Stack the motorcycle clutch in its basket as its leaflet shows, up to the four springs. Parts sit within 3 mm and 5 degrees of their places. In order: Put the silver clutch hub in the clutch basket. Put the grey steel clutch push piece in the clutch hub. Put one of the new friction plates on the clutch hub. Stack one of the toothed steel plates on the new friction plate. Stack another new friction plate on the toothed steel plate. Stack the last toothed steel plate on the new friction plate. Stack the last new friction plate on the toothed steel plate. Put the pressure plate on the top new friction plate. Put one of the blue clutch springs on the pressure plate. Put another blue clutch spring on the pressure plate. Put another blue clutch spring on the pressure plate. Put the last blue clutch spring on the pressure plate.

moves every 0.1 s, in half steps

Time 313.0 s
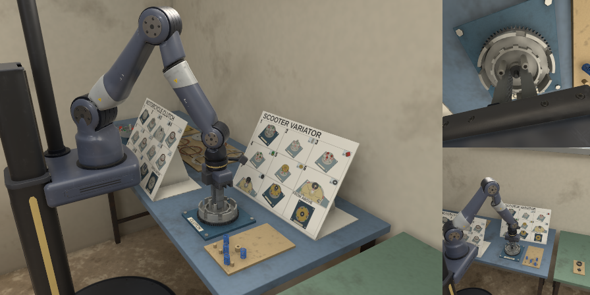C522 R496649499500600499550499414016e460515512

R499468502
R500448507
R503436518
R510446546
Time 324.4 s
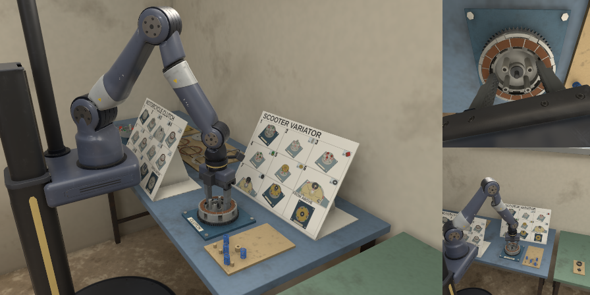C522 R496649500500600501574500433065e460515512

R499506502
R497502501
R500500500
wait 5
R497500501500500500494
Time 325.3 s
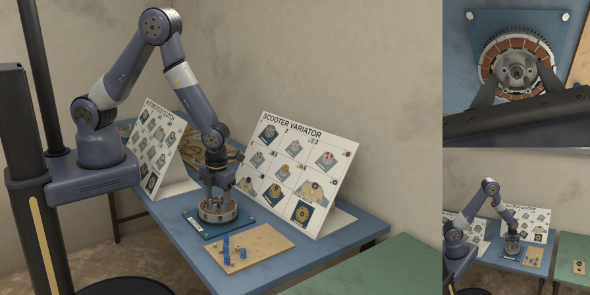C522 R496649500500600501574500433065e460515511

hold
hold
hold
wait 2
R500486500
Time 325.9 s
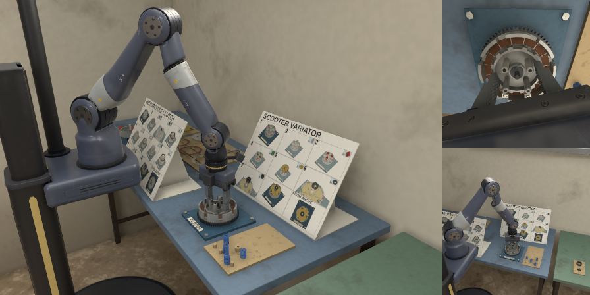C522 R496649500500600500574500433059e460515511

R499468502
R501446505
R505434515
R512440539500504500500
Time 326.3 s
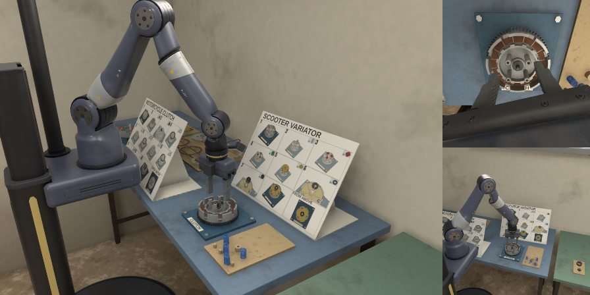C522 R496639501500600501574500432059e454509515

R520456565500508500481
R526468585500510500500
R530474592500510500500
R530476594500510500500
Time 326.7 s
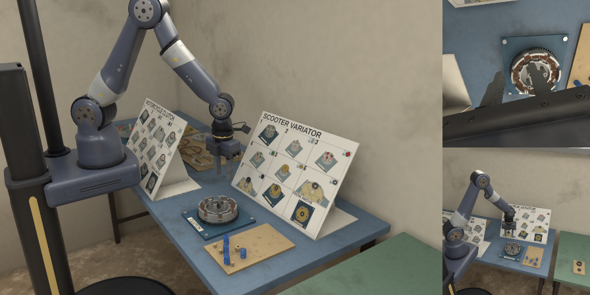C522 R502631518500600500569500428040e451505525

R526478597500510500500
R520480600501512498500
R515484601501512498500
R506492601502510501500
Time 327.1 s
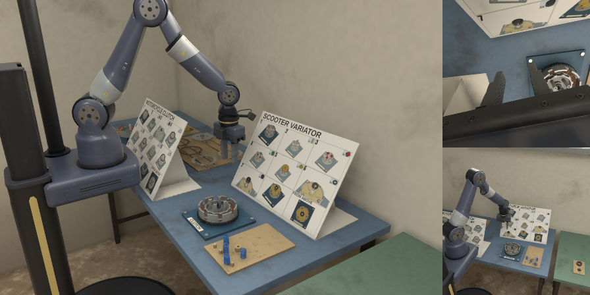C522 R506627540501600500562499422040e451505536

R497498600502510501500
R485504600501512498500
R476510600501512498500
R467516595502512501500
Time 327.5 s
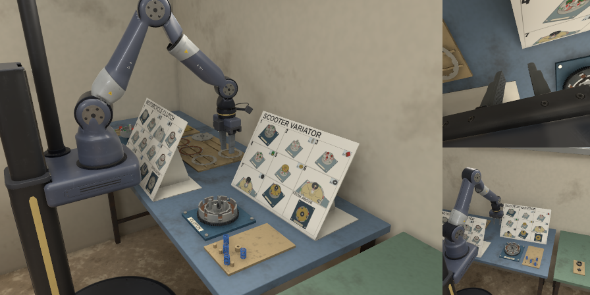C522 R504628562501600500556499417040e450505547

R462520592502512501500
R456524590501510498500
R453526588500510500500
R453526588502510501500
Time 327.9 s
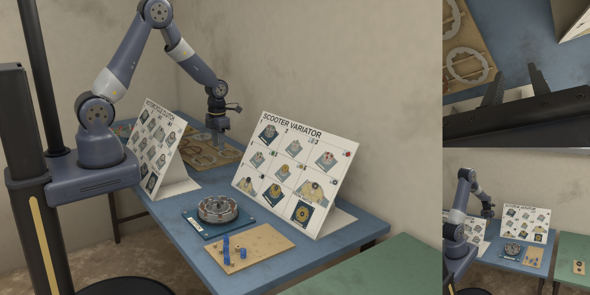C522 R495633582500600499548499412040e449508559

R454524586502510501500
R454526586503510499500
R455528585501510498500
R462536568500508500500
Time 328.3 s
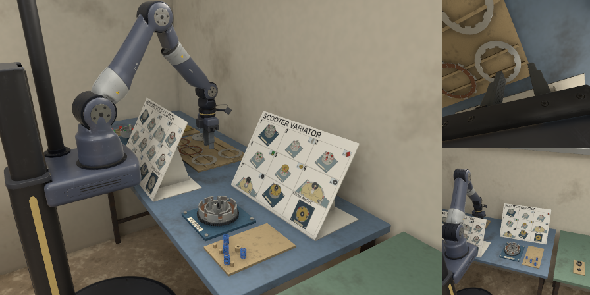C522 R485639601501600499541499409040e446512571

R472544551502506501500
R485540526
R494530510
R497516501
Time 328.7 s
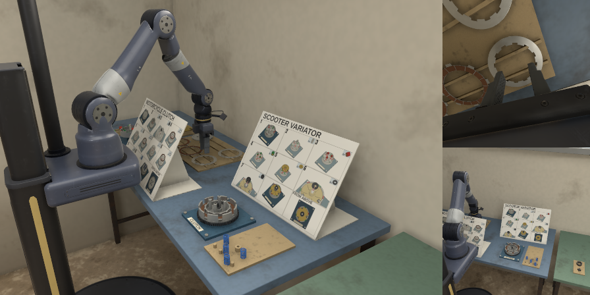C522 R481647609500600500539500408040e448518578

R498506499
R499502497
hold
hold
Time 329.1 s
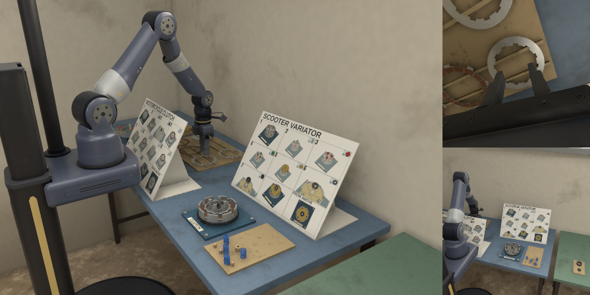C522 R481649609500600500539500408040e448518579

hold
hold
hold
R500498496
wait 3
R497508501500502500500
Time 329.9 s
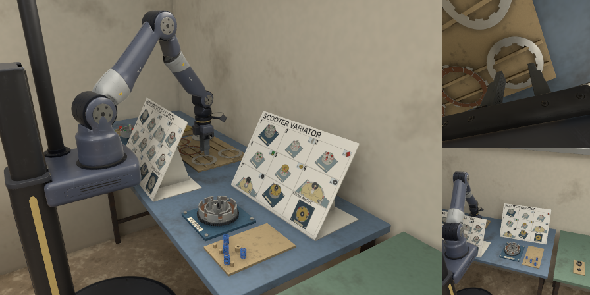C522 R481648609500600500539500408040e448518579

R496520500
R496530500502502501500
R496532500
R496526500
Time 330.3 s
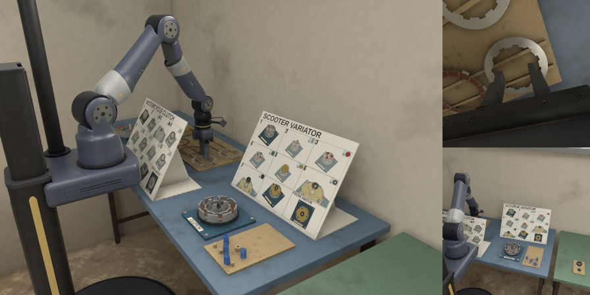C522 R480655609500600500537501407040e451522581

R498516499
R498508499
R499504497500500500523
hold
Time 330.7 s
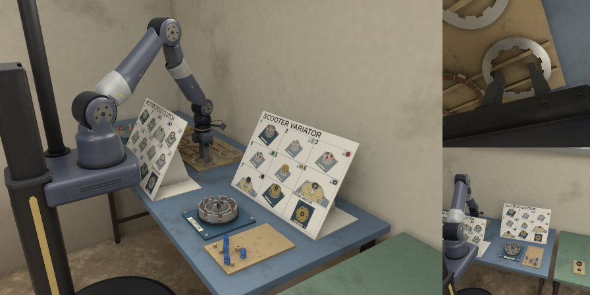C522 R480657609500600500537501407046e451524582

hold
hold
R500498500
hold
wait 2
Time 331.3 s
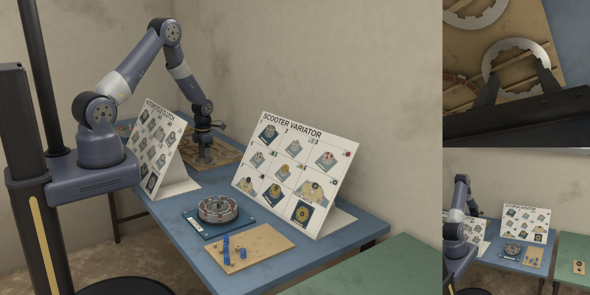C522 R480657609500600500537500407060e452524582

R499484497
R499466497
R502446492
R507430481
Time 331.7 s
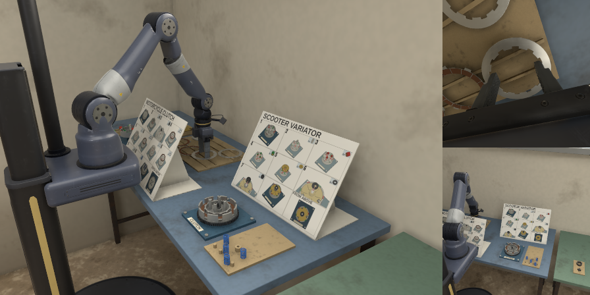C522 R481649608500600500537501407060e449520579

R517422459500498500500
R527428439
R533442424500498500500
R536454415500498500500
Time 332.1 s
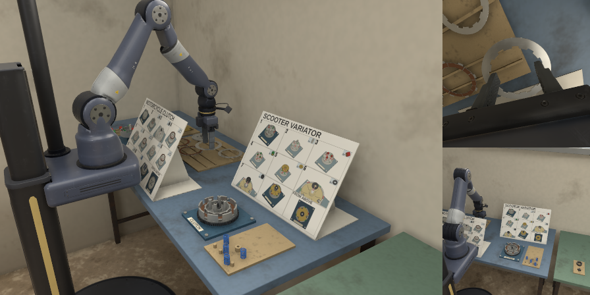C522 R487635595500600501539501408060e446509567

R538460411500496500500
R539462409
R539464409497498501500
R539464409497496501500
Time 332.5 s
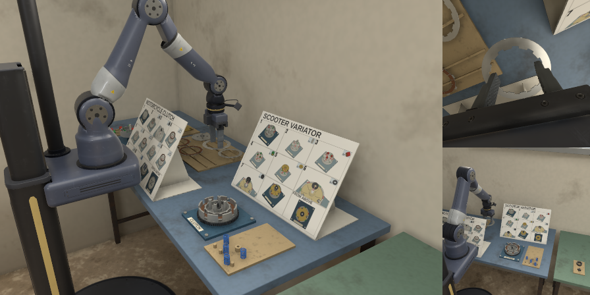C522 R495627575499600501541501409060e446504554

R537466410
R533470405500498500500
R527478402500496500500
R520486398498496499500
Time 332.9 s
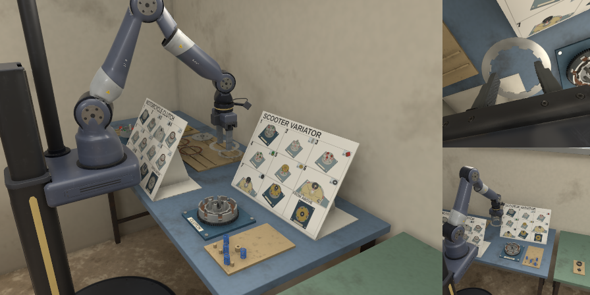C522 R502621554499600501544501410060e445502543

R511496399
R504504398498498499500
R497514398500496500500
R489524401500496500500
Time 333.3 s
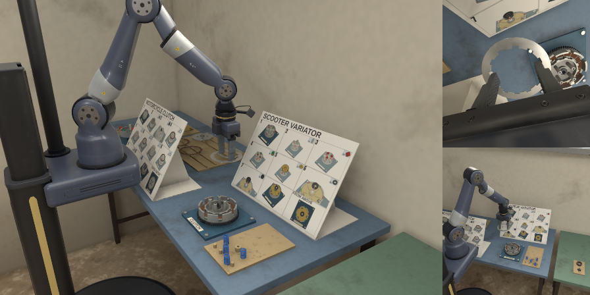C522 R503623532499600501546501411060e446502533

R482530401498496499500
R477534405
R476536407498498499500
R478538408500498500500
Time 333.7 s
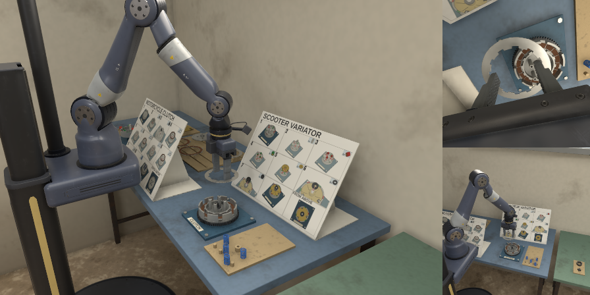C522 R498632509500600501548501412060e450505520

R479544418500498500500
R483548434497498501500
R488552461497498501500
R496550484
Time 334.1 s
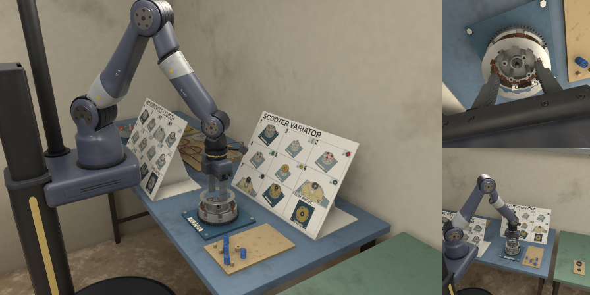C522 R495642499499600500549501413060e454510513

R498536496
R498524499
R500512500
R500506500
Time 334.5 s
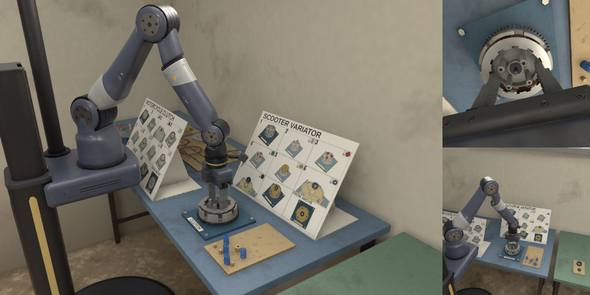C522 R495647499500600500549500413060e458514512

R499502502
R497502501
hold
R500500500
hold
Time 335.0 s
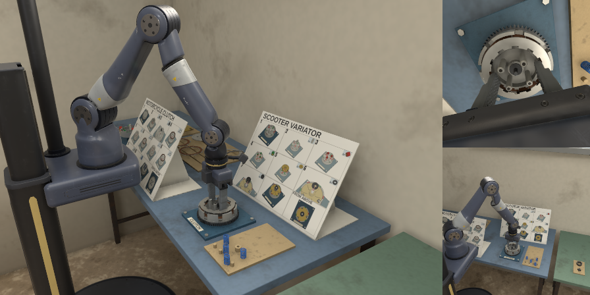C522 R495647499500600500549500413060e459514512

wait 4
R499498502
hold
R497500501
R497500501
hold
hold
R500504500
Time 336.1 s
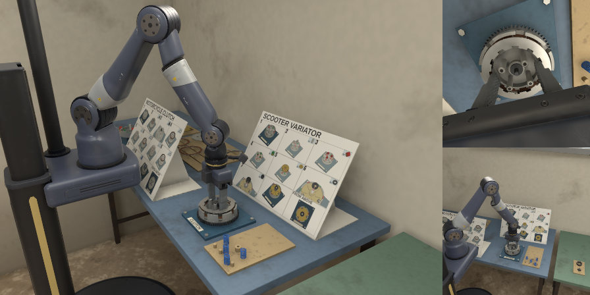C522 R495647499500600500549500413060e459514512

R500508500
R500508500
R499504502
hold
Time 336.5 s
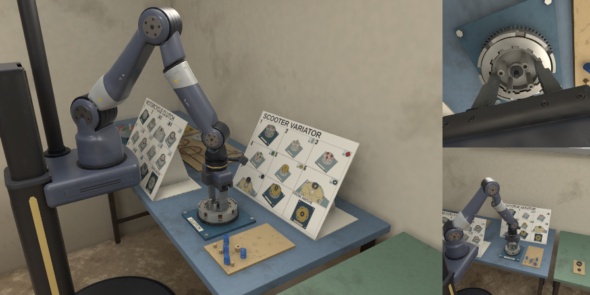C522 R495649499500600500549500413060e460515512

R498500499
hold
hold
R499498502500500500492
hold
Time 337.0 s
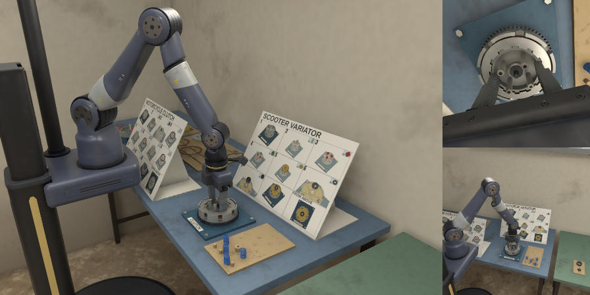C522 R495649499500600500549500413058e460515511

hold
hold
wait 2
R500484500
R500466500501500498503
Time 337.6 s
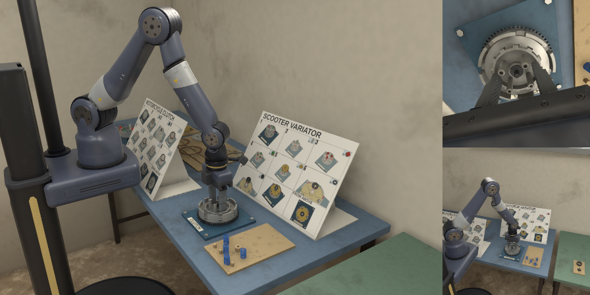C522 R495648499500600500549500413052e459514512

R500446507
R504436521
R510448550
R518470576499498502491
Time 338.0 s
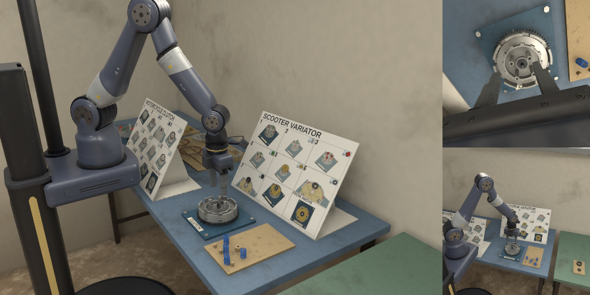C522 R497636505500600500549500413055e452507517

R522486592
R524490600
R524492605
R526492606
